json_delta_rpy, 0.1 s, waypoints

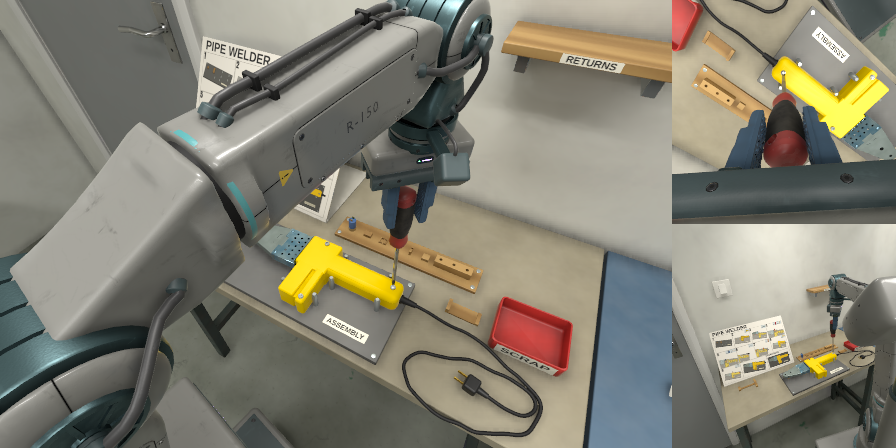R 486 -36 226, 0 0 -100, -82 58 0, 32. Camera 192 -193 567, 49 46 -74, 67 -74 -3

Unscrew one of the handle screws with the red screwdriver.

{"arm": {"position": {"x": -0.4, "y": 3.4, "z": -1.4}, "rotation": {"roll": -0.3, "pitch": 0.3, "yaw": -57.8}, "grip": 0.21}}
